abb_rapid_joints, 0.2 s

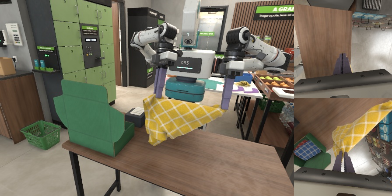R joints 118 3 -101 58 102 -84 94, 610 -7 333, 36 2 -93, 61 75 25, 10. L joints 107 43 -82 86 91 -100 -37, 549 249 311, 23 1 -97, 96 16 23, 2. Torso joints 403. Base. Camera 1186 205 558, -85 -38 -36, -42 91 2
T_ROB_R: MoveAbsJ [117.6,3.3,-101.1,57.9,101.7,-83.7,94.4], vmax, fine, tool0;
T_ROB_R: g_MoveTo 9.7;
T_ROB_L: MoveAbsJ [106.5,42.8,-82.3,86.4,91.3,-100.2,-37.1], vmax, fine, tool0;
T_ROB_L: g_MoveTo 2.3;
Set_torso [402.9];
Set_base [0.0,0.0,0.0];

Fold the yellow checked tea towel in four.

T_ROB_R: MoveAbsJ [119.0,2.6,-100.7,56.7,101.9,-84.8,97.0], vmax, fine, tool0;
T_ROB_R: g_MoveTo 4.9;
T_ROB_L: MoveAbsJ [109.4,41.7,-83.0,83.9,91.6,-100.6,-37.9], vmax, fine, tool0;
T_ROB_L: g_MoveTo 2.4;
Set_base [-0.2,0.0,0.0];
